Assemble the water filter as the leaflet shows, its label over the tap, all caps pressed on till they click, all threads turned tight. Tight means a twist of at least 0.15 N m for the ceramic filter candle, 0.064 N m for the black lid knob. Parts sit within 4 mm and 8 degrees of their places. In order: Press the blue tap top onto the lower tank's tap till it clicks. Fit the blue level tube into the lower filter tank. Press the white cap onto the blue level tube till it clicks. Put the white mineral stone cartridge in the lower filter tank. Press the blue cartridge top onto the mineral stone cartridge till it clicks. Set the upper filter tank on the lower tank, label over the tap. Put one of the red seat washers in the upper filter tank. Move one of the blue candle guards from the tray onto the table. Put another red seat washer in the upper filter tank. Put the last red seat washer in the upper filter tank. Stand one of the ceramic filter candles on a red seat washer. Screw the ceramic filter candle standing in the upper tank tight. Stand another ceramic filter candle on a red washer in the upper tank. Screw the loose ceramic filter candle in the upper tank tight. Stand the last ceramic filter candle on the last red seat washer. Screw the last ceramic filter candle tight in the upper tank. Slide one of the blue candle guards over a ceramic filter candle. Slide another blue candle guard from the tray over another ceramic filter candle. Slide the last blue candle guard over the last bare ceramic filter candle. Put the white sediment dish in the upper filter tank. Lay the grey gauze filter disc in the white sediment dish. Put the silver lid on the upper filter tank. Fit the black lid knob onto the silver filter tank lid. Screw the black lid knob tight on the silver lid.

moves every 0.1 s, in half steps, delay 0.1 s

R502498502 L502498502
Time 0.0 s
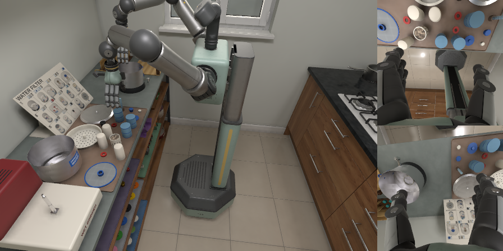C541 R411634566500600500487500401126t500425645i523574647m500574647r477574647e479558601 L416650480500600500512500599126t500576645i523426647m500426647r477426647e467564426

R502496502 L502496502
R504488500e496492496 L504488500e496490504
R504478500e496480498 L504476500e496478502
R504466502e496468498 L504466502e496468502
R504460502e496464496 L504458502e496462504
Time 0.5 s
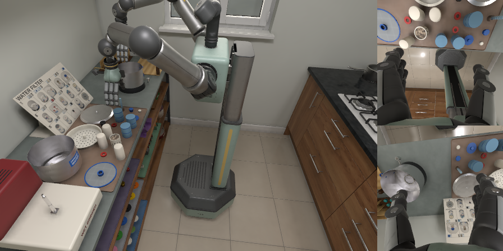C541 R411630566500600500487500401126t500425645i523574647m500574647r477574647e479555601 L416646480500600500512500599126t500576645i523426647m500426647r477426647e468562426

R502450502e497458492 L502450502e498456506
R502448500e497458492 L502448500e498456506
R504452500e498458494 L502452500e498458504
R504456502e498460496 L502456500e496460504
R502456502e496460496 L502456502e496458504
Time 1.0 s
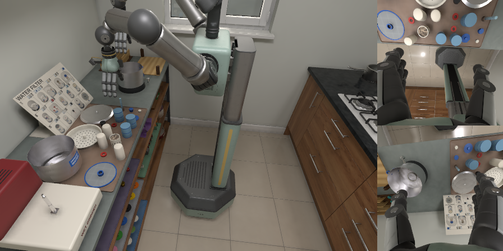C541 R411617566500600500487500401126t500425645i523574647m500574647r477574647e480543600 L416634480500600500512500599126t500576645i523426647m500426647r477426647e468550426

R502458502e496460496 L502458502e496460504
R502460502e496462496 L502460502e494460504
R504460502e496462496 L504460500e496462504
R504460500e496464498 L504460500e496462504
R504460500e496464496 L502458502e496462504
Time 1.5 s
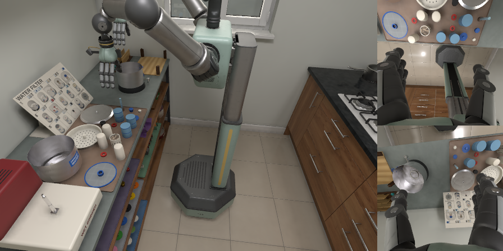C541 R411606566500600500487500401126t500425645i523574647m500574647r477574647e480532600 L416622480500600500512500599126t500576645i523426647m500426647r477426647e468539426

R504458502e496462496 L502458502e496462504
R502458502e496462496 L502458502e496460504
R502458502e496460496 L504458502e496460504
R504460502e496462496 L504460502e496460502
R504460502e496462496 L502460500e496462502
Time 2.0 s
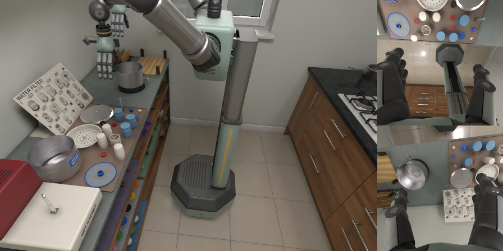C541 R411595566500600500487500401126t500425645i523574647m500574647r477574647e480521600 L416611481500600500512500599126t500576645i523426647m500426647r477426647e468527426

R502458500e496462496 L502458500e496460504
R502456500e496462496 L504456502e496460504
R504460502e496462496 L504458502e496460504
R504466502e494466500 L502464500e494464502
R504474502e492470503 L502474502e492468503
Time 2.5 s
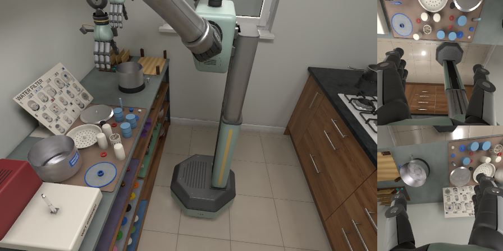C541 R411584566500600500487500401126t500425645i523574647m500574647r477574647e480509600 L416600480500600500512500599126t500576645i523426647m500426647r477426647e468516426

R504486502e494484500 L504486502e492482503
hold
R502498500
hold
hold
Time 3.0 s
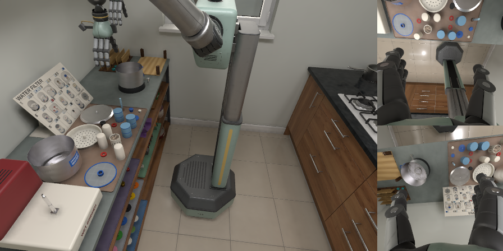C541 R410581566500600500487500401126t500425645i523574647m500574647r477574647e479505601 L416598480500600500512500599126t500576645i523426647m500426647r477426647e467512426

hold
R504498502i500502499r500502499
Ri500509496r500509496
Ri500514493r500514493 L502498502
Ri500522487r500522487
Ri500516490r500516490
Ri500513491r500513491
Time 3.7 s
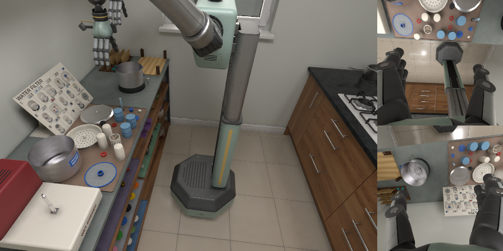C541 R411581566500600500487500401126t500425645i523587640m500574647r477587640e479505601 L415598480500600500512500599126t500576645i523426647m500426647r477426647e467512426

Ri500508494r500508494
Ri500507495r500507495
hold
R504502500t500503500m500497500 L504500498
R504510498500496500500t500507500m500494500 L505504490
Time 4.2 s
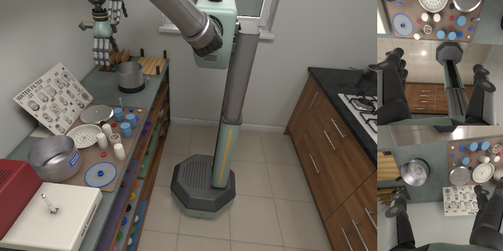C541 R411581566500600500487500401126t500424645i523603629m500574647r477603629e479505601 L416598480500600500512500599126t500576645i523426647m500426647r477426647e467512426

R504526496500492500500t500510500m500491500 L506514476
R503544492500488500500t500511500m500490500 L509524457
R501560486500486500500t500510500m500489500 L512534439
R501574484500482502500t500508500m500489500 L515544423
R503578482500480502500t500506499m500489499 L517548417
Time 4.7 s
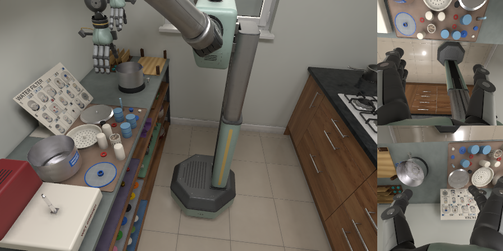C541 R411591564501600500496500400106t500437646i523601630m500561647r477601630e476509603 L417603471500600500512500599126t500576645i523426647m500426647r477426647e469516418

R505582482498478500500t500505499m500489499e470532502 L518550413e524536444
R505582482498478500500t500506500m500489500 L518550415
R503580484500478502500t500507500m500489500 L519548417e523550446
R503582484500478502500t500509500m500489500 L517546421e519562447
R503582484498480500500t500509500m500488500 L514540433
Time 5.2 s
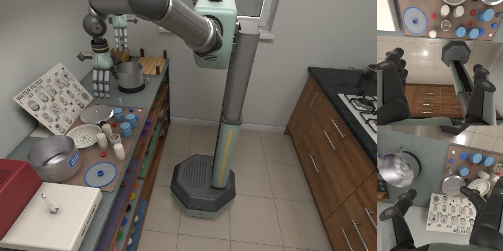C541 R410614559500600500516500401082t500445645i523601630m500545647r477601630e468518604 L421617447500600501512499599126t500576645i523426647m500426647r477426647e477528401

R503582484498480500500t500509499m500488500 L511530449
R503584484500478500500t500509500m500495500 L508518467
R503582486500478502500t500509500m500495500 L507508484
R503582484498480502500t500509500m500496500e465560490
R503580484498480502500t500510500 L504498502
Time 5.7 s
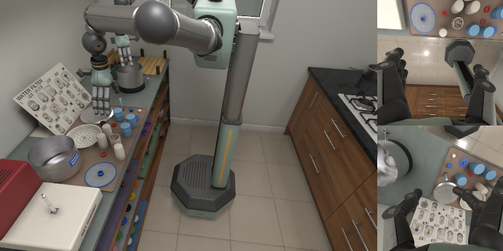C541 R410637553500600501536500407058t500457645i523601630m500532646r477601630e459529601 L423625434500600501512499599126t500576645i523426647m500426647r477426647e482538392

R503582484500478500500t500511500m500498500
R503580482500478500500t500507499i500500499m500488497r500500499e471566482
R503580482498480502500t500501500i500501499m500499500r500501499e473572486
R503580484498480502500t500501500m500502501e477572481
R503580484500478502500t500502500i500504496r500504496e481572483
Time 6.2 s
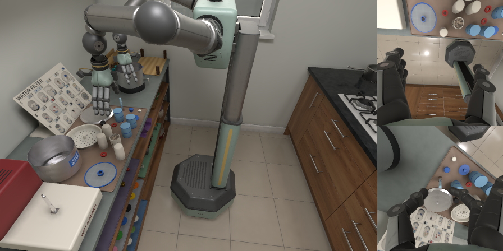C541 R410660548500600500554500416037t500468645i523600632m500523645r477600632e451547597 L423625434500600500512500599126t500576645i523426647m500426647r477426647e482538392

R503580484500480502500e482572475
R503582484500480500500m500501500e486574475
R503580484498480502500i500502498r500502498e492572472
R503582482498478502500 Le494498504
R501574484500480502500e496564466
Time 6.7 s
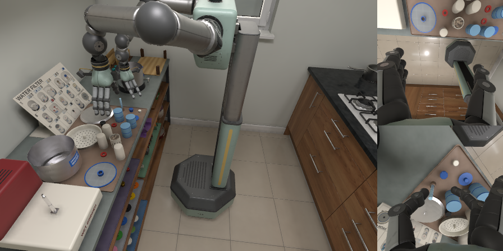C541 R410684543500600500569500428041t500469645i523600632m500529647r477600632e447566591 L423625434500600500512500599126t500576645i523426647m500426647r477426647e482538392

R503566486500482500500e502566476
R505556490500486500500e503558478
R502534494498492502500
R502518496498496502500
hold
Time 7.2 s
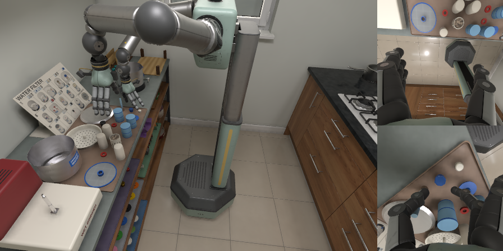C541 R410700539500600500579500439041t500469645i523599632m500529647r477599632e447580585 L423625434500600500512500599126t500576645i523426647m500426647r477426647e482538392

hold
R502498502500500500500
R502498502
hold
hold
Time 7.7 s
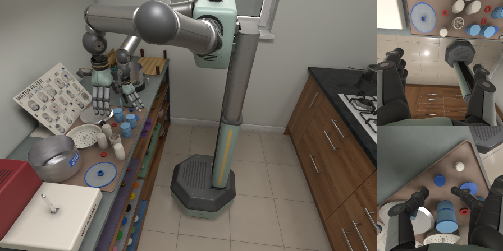C541 R410701539500600500580500440041t500469645i523599632m500529647r477599632e447581584 L423625434500600500512500599126t500576645i523426647m500426647r477426647e482538392

hold
R504496504 L506496504
R504496506 L506494504
hold
R504498502
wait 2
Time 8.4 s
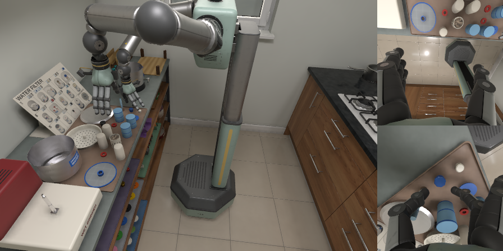C541 R410701540500600500580500440041t500469645i523599632m500529647r477599632e447581585 L423624434500600500512500599126t500576645i523426647m500426647r477426647e482538392

R502514500
R502532500
R502544500e509548489
R502544502e509550489
R504532504
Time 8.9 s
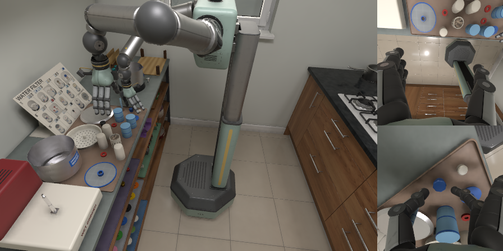C541 R410709539500600500580500440041t500469645i523599632m500529647r477599632e447587583 L423625434500600500512500599126t500576645i523426647m500426647r477426647e482538392

R502518502
hold
R504500502
Rm500498500
Rt500504500m500495500
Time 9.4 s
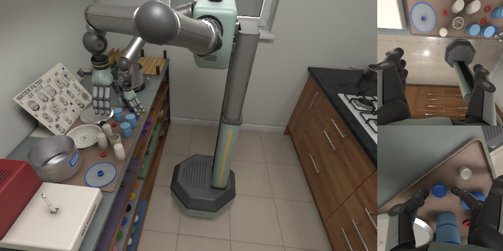C541 R410712539500600500580500440041t500469645i523599632m500529647r477599632e448591582 L423625434500600500512500599126t500576645i523426647m500426647r477426647e482537392

Rt500508500m500492500
Rt500511500m500490500
Rt500511500m500494500
Rt500505500m500494500
Rt500505498i500502498m500488496r500502498
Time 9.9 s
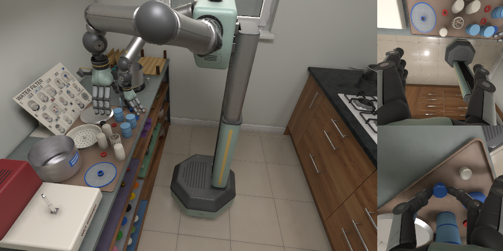C541 R410712539500600500580500440026t500478645i523599632m500522648r477599632e448591582 L423625434500600500512500599126t500576645i523426647m500426647r477426647e482537392

Rt500513494i500499500m500474488r500499500
Rt500522490i500497503m500464481r500496503
Ri500495504m500466482r500495504
Rt500523490i500495503r500496503
Ri500495503m500466483r500497502
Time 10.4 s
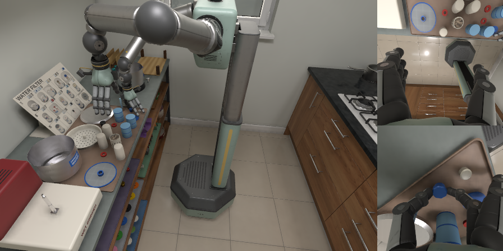C541 R410712539500600500580500440023t500478644i523594636m500519646r477592638e448591582 L423625434500600500512500599126t500576645i523426647m500426647r477426647e482537392

Ri500495503
Ri500493504
R502492502
R502482502i500493504r500502499
R502466504i500494503
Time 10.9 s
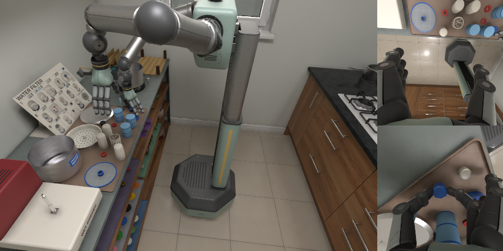C541 R410711539500600500580500440023t500478644i523585642m500519646r477587641e448591582 L423625434500600500512500599126t500576645i523426647m500426647r477426647e482537392

R502452506
R506442524500506500500
R511436545500512500500i500497501
R517436571500518500500
R520434593500524500500
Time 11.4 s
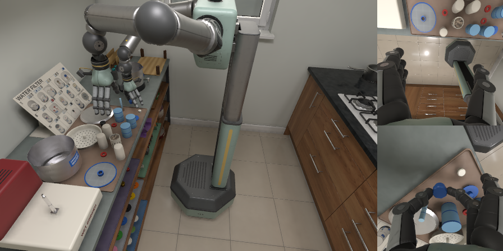C541 R412697546499600500576500435023t500478644i523579644m500519646r477589640e447581592 L423625434500600500512500599126t500576645i523426647m500426647r477426647e482537392

R523436601500526500500e522452597
R525436603500528498500e530450594 Le494496504
R525436601500528498500e538456590
R523438601500526500500e546458589
R523442603500526500500e552462585
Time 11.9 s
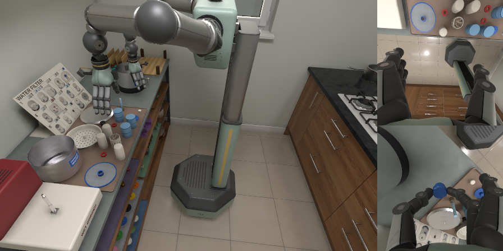C541 R418680573499600500557500418023t500478644i523578645m500519646r477589640e455568619 L423625434500600500512500599126t500576645i523426647m500426647r477426647e482537392

R523450603500528498500e553472575
R525470603500528498500e554482567
R523486603500526500500
R523504603500526500500
R523520601500528500500
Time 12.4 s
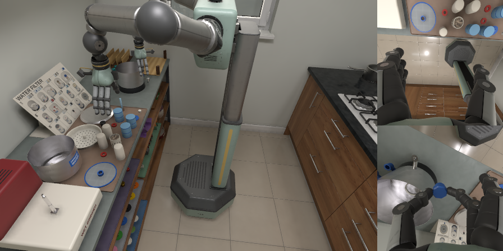C541 R424671601499600499534500406023t500478644i523578645m500519646r477589640e471561641 L423624434500600500512500599126t500576645i523426647m500426647r477426647e482538392

R522540593502524498500
R517552577502520500500e530540528
R511558545500514500500e513544513
R505562518
R502544502
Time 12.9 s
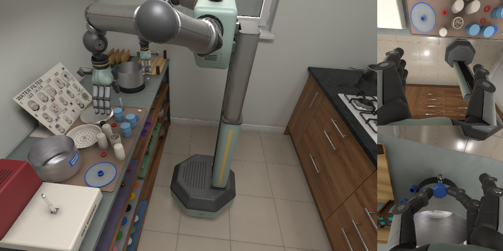C541 R428684621500600500516500401023t500478644i523578645m500519646r477589640e482569651 L423624435500600500512500599126t500576645i523426647m500426647r477426647e482537392

hold
hold
hold
L504498502
hold
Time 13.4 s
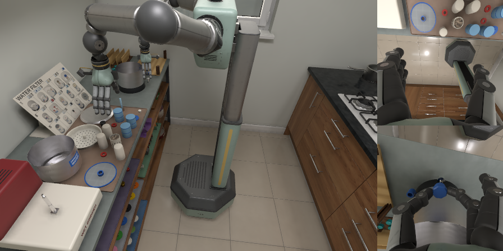C541 R428688621500600500516500401023t500478644i523578645m500519646r477589640e480572650 L423624434500600500512500599126t500576645i523426647m500426647r477426647e482537392

R500500500
R500500498
hold
hold
hold
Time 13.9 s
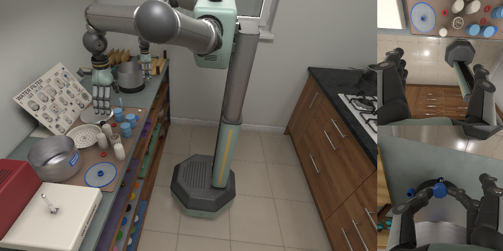C541 R428688620500600500516500401023t500478644i523578645m500519646r477589640e480572650 L423625435500600500512500599126t500576645i523426647m500426647r477426647e482537392

R504506500
R504516498498500502500
R506522498
R506522498498500500500
R504520498
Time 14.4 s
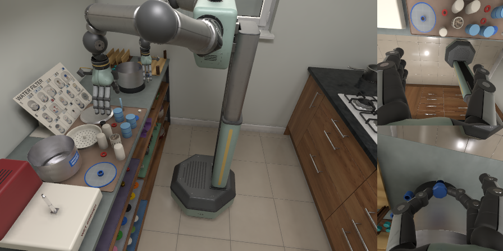C541 R429692620499600499516499401023t500478644i523578645m500519646r477589640e480574650 L423624435500600500512500599126t500576645i523426647m500426647r477426647e482537392

R504518500
R502516500
R502514500
R502516500
R502516500
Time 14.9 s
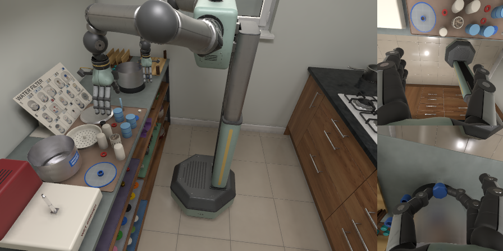C541 R429695620499600499516499401023t500479644i523578645m500519646r477589640e479577649 L424624434500600500512500599126t500576645i523426647m500426647r477426647e482537392

hold
hold
R502512500
R502508500
R502502500
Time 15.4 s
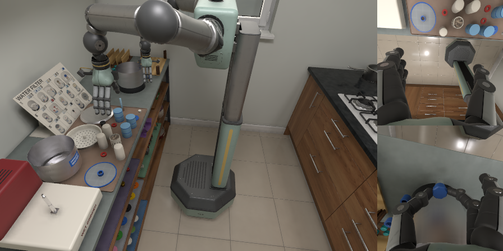C541 R429695620499600499516499401023t500479644i523578645m500519646r477589640e479577649 L423625434500600500512500599126t500576645i523426647m500426647r477426647e482537393

R502496500
R502494500
R502492500
hold
hold
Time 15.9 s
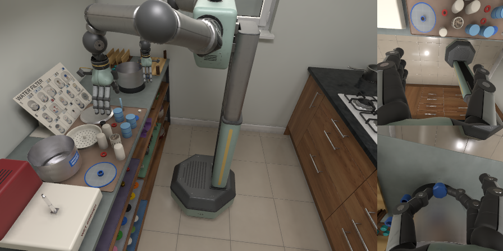C541 R429695620499600498516498401023t500478644i523578645m500519646r477589640e480576650 L423624435500600500512500599126t500576645i523426647m500426647r477426647e482537392

R502492500t500517494m500473488
Rt500506498m500490497
R502492500t500499500m500501500
hold
hold
Rt500500499m500500499
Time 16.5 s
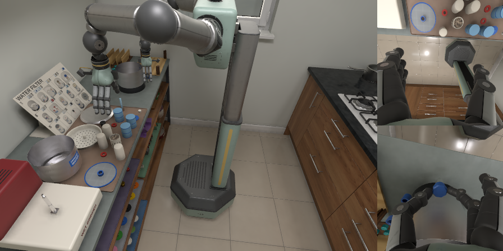C541 R429694620499600498516498401027t500476645i523578645m500521647r477589640e480576650 L423624435500600500512500599126t500576645i523426647m500426647r477426647e482537392

Rt500497500m500502500
Rt500494500i500508496m500506500r500504497
Rt500494500i500514492r500507495
R504500500t500496501i500514492m500504500r500510492
Rt500499501i500513491
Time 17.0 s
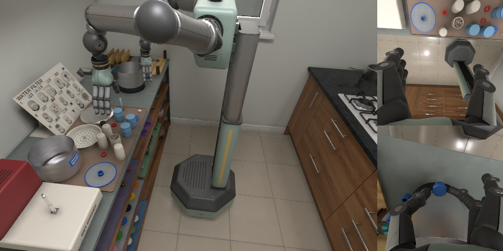C541 R429694620499600498516499401036t500472644i523584642m500526647r477592638e480576650 L423624435500600500512500599126t500576645i523426647m500426647r477426647e482537392

Ri500510493
Rt500501500i500508494r500507494
Rr500506494
R502484502i500504497r500507494
R502454502i500503497
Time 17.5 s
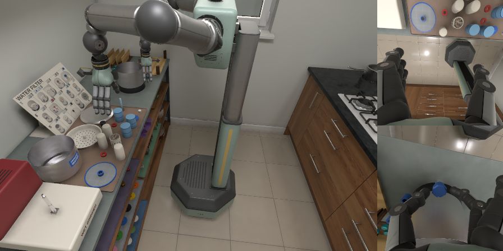C541 R429694620499600498516499401038t500471645i523599632m500527647r477599632e480576650 L423624435500600500512500599126t500576645i523426647m500426647r477426647e482537392

R499428492t500504500i500503498m500496500r500503497
R494410476500496502500t500505500m500495500
R483418449500492504500t500505500m500495500
R468446416500488504500t500504499i500499501m500494498
R457470393498484504500t500513496i500497503m500481493r500496503
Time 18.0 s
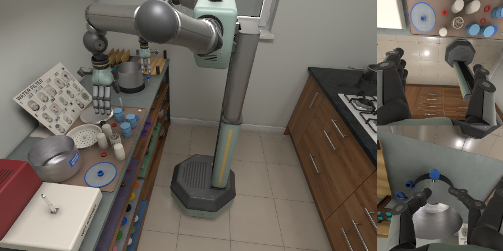C541 R427676614497600498519499402030t500475645i523603628m500523647r477602629e482568651 L423624435500600500512500599126t500576645i523426647m500426647r477426647e482537392

R452482383498482506500t500502500i500499500m500497500r500501500e430492434
R454494385498482506500t500508498i500498502m500489497r500497503
R458506386499482508500t500496502i500501499m500509504r500502498
R461518388499482508500m500508502r500501499
R459524388496484506500i500501499
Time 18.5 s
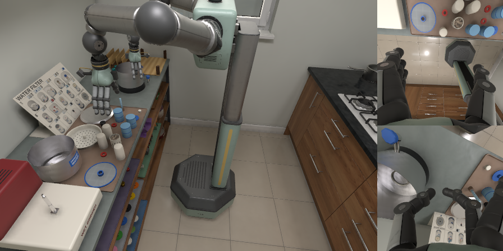C541 R413672583492600496535499406012t500482643i523602630m500512644r477601631e464567634 L423625434500600500512500599126t500576645i523426647m500426647r477426647e482538392

R456526387496484506500e446524405
R457528391497482508500e454520405
R459526396497484508500
R466524408496486506500
R475516431496488506500
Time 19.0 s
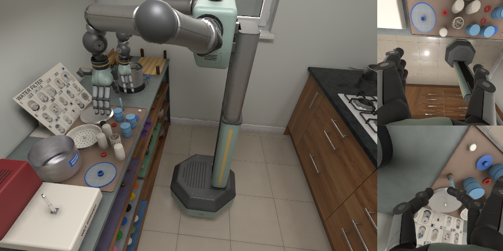C541 R401680553487599493549500413025t500478645i523601631m500521646r477602629e451574609 L423625434500600500512500599126t500576645i523426647m500426647r477426647e482537392

R483510455498492504500
R493504478
hold
hold
hold
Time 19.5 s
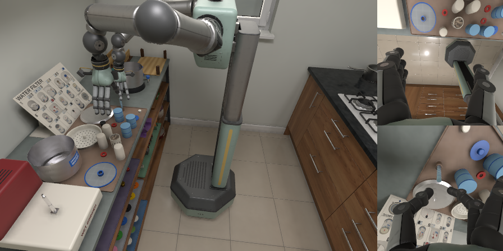C541 R396683541486599491555500416025t500478645i523601631m500521646r477602629e448577598 L423625434500600500512500599126t500576645i523426647m500426647r477426647e482537392

hold
hold
hold
R502498504
hold
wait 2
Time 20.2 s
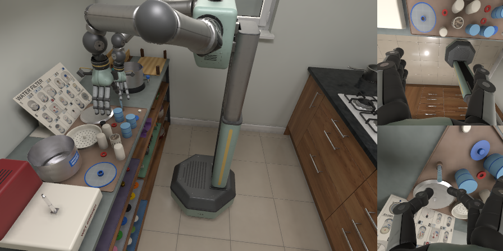C541 R396683541485599491555500416025t500478645i523601631m500521646r477602629e448577599 L423625434500600500512500599126t500576645i523426647m500426647r477426647e482537392

R502516502
R502536502
R504546502
R504542500
R502530502
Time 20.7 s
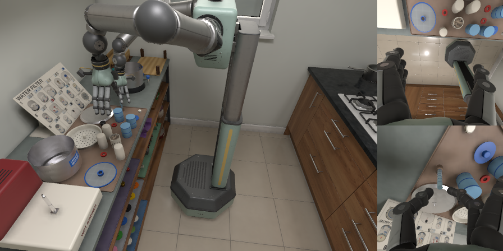C541 R396691541486599491554500416025t500478645i523601631m500521646r477602629e448581597 L423625434500600500512500599126t500576645i523426647m500426647r477426647e482537392

R502516502
hold
R504500502
Rt500502500m500499500
Rt500505500m500495500
hold
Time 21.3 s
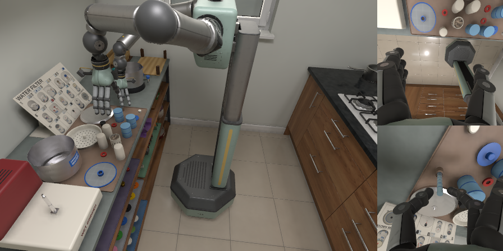C541 R396694541485599491555500416025t500479645i523601631m500521646r477602629e448585596 L423625434500600500512500599126t500576645i523426647m500426647r477426647e482537392

Rt500505500
Rt500505500m500495500
Rt500505500m500495500
Rt500505500
Rt500504500m500495500
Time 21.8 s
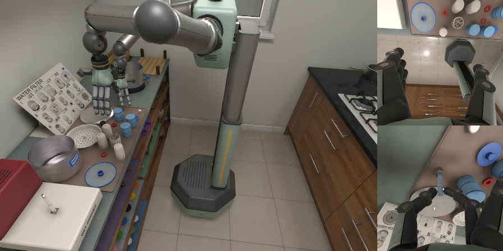C541 R396694541485599491555500416011t500485645i523601631m500514647r477602629e448585596 L423625434500600500512500599126t500576645i523426647m500426647r477426647e482537392

Rt500505498i500501499m500492497r500499501
Rt500510495i500498502m500483492r500495504
Rt500515492i500495504m500477487r500494505
Ri500493506m500478489r500494505
Rt500515493i500492506m500477489r500494505
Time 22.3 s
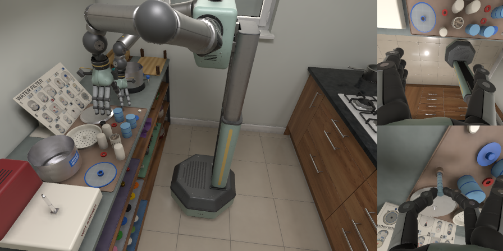C541 R396694541485599491555500416006t500488644i523597634m500512646r477598633e448585596 L423625434500600500512500599126t500576645i523426647m500426647r477426647e482537392

Ri500494505r500494505
Ri500494504r500493505
R502496502r500493504
R502490502i500498501r500493504
R502478504r500493504
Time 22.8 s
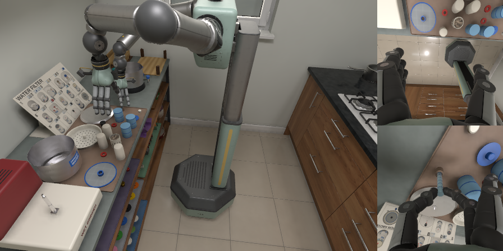C541 R396694541486599491555500416006t500488644i523586642m500512646r477588640e448584596 L423625434500600500512500599126t500576645i523426647m500426647r477426647e482537392

R504462506r500493504
R505446510e499464516
R506434530500496502500e502452534
R512428553500494500500r500497501e510448553
R515424575500494500500
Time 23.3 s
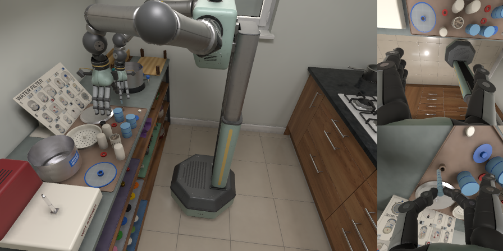C541 R397681546485598491556501417006t500488644i523584643m500512646r477581644e449576602 L423625434500600500512500599126t500576645i523426647m500426647r477426647e482537392

R518424591500494500500
R519422599500492500500r500498501
R521422599500492498500
R521422599500492498500e549450573
R521422599500492500500e552452567
